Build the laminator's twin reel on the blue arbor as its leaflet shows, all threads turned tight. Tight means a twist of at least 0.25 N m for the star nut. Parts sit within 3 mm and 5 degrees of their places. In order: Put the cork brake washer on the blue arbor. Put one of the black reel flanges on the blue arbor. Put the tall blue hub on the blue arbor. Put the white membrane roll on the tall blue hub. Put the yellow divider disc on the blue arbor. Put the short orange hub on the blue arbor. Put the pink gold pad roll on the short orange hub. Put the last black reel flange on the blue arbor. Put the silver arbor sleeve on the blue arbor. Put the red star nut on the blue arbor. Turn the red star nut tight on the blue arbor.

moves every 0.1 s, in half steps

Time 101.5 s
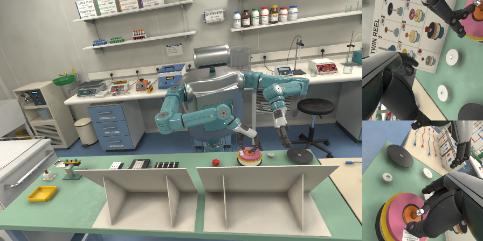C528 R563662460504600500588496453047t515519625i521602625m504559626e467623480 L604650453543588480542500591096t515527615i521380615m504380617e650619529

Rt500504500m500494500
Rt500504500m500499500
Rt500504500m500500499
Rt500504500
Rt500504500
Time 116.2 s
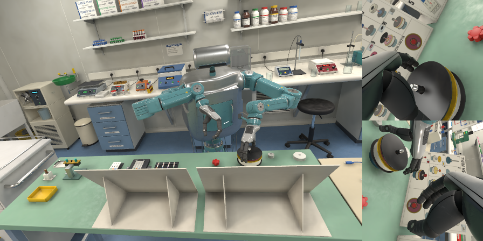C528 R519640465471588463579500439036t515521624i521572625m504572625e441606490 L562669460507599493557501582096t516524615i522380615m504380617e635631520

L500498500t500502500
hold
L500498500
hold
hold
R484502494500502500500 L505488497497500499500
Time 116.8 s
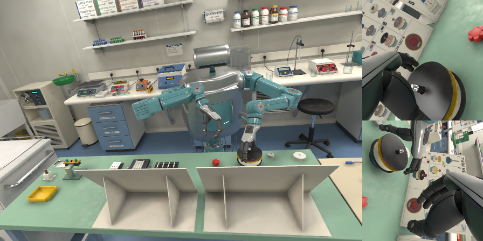C528 R519640465471588463579500439036t515521624i521572625m504572625e441606490 L562669460507599493557501582096t516526615i522380615m504380617e635631520

R465506487 L512474497496500495500
R438510476497504499500 L522450494492500488500
R414514467497506499500 L529430491491500484500
R401516462497506499500 L534418489489500481500e507440497
R396516462497506499500 L536414488488500479500e506438499
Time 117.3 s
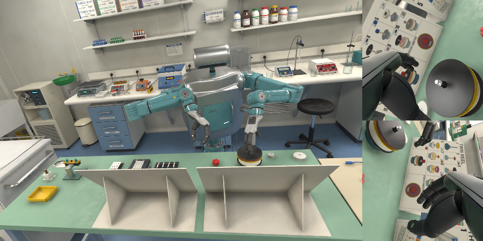C528 R501643458470588463577499436036t515521624i521572625m504572625e426611501 L569655458518597486557501582096t516526615i522380615m504380617e637622519

R395514467497508499500 L539412489486500480500e505440502
R393514474498508501500 L539414489486500480500
R392516481498506501500 L539418489486500480500
R391516489499506498500 L534422489490500483500
R388516496499506498500 L524442491491500486500
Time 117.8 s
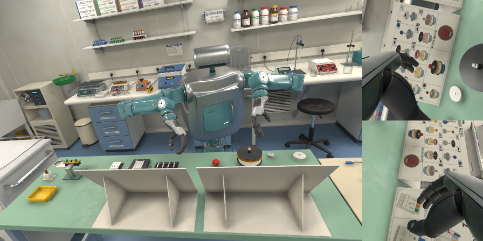C528 R473647452469588463573497432036t515521624i521572625m504572625e410615524 L579632455534591475558501582096t516526615i522380615m504380617e638608520

R389514503497508499500 L515464495494500492500
R390514509497508499500 L507482497497500495500
R391516513499506498500e483506587
R391516517500506500500e489510582 L500500500
R393516521499508498500
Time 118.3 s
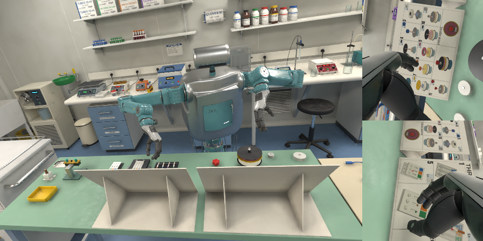C528 R444650454468587464569495427036t515521624i521572625m504572625e404616548 L582627454538588473558500582096t516526615i522380615m504380617e638605521

R394516527499508498500
R395516531499508498500
R394518533499508498500
R394518533501508497500e507510554
R395518531501508497500e507514539
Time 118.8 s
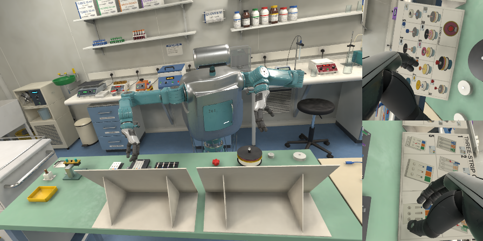C528 R416655462467588465563493423036t515521624i521572625m504572625e404616566 L582627454538588473558500582096t516526615i522380615m504380617e638605521

R395518526500506496500e505514526
R392516519500506496500e503512516
R390516514501508497500e500518496
R391516506501508497500e498514486
R392520504501508497500e496514471
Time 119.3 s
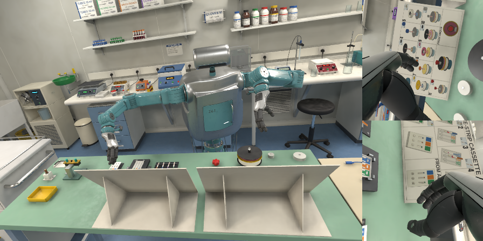C528 R390659466469589468558491419036t515521624i521572625m504572625e405621568 L582627454538588473558500582096t516526615i522380615m504380617e638605521

R393520503501508497500
R403524501501508497500
R437528498
R471532500
R492522502
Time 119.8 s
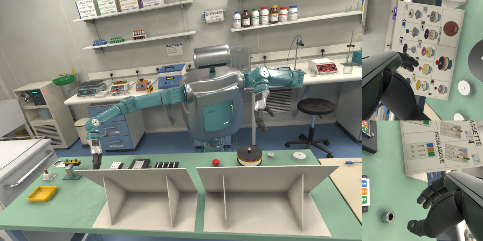C528 R368666466470590469554490416036t515521624i521572625m504572625e404623560 L582627454538588473558500582096t516526615i522380615m504380617e638605520

hold
R500502500500502500500
hold
hold
R501516502
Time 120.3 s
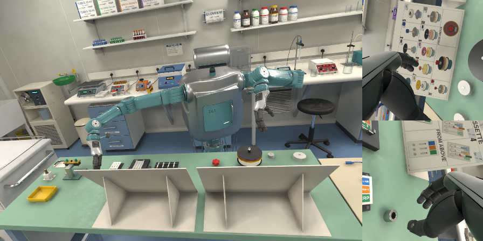C528 R368668466469590470553490416036t515521624i521572625m504572625e404623560 L582627454538588473558500582096t516526615i522380615m504380617e638605520

R501536502
R499554503
R498564501
R500558500
R502544499
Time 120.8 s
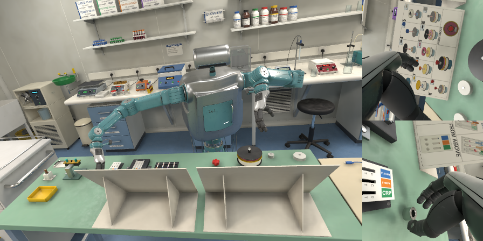C528 R368679466469590470553490416036t515521624i521572625m504572625e405627559 L582627454538588473558500582096t516526615i522380615m504380617e638605520

R500524500
hold
hold
hold
Rt500505500i500496500m500495500
hold
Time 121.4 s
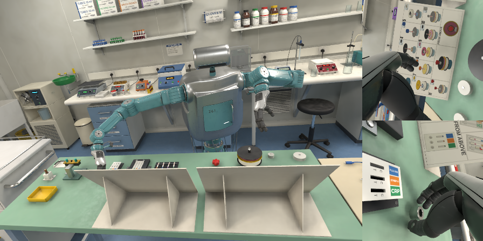C528 R368683466469590470553490416032t515523624i521570625m504570625e405628558 L582627454538588473558500582096t516526615i522380615m504380617e638605520

Ri500496500m500495500
Rt501504500i500496500m500495500
Rt501504500i500496500m500495500
Rt501504500i500496500m500495500
Rt501504500i500496500m500495500
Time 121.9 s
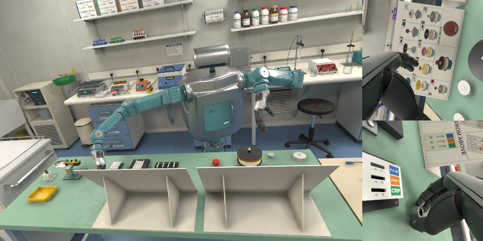C528 R368684466469590470553490416021t514528624i521565625m504564625e405628558 L582627454538588473558500582096t516526615i522380615m504380617e638605520

Rt501499500i500496500m500497500
Rt501500500i499500500m500499500
Rt501505499i500499499m500499499
Rt501510498i500497499m500498499
Rt501512497i500494498m500496498
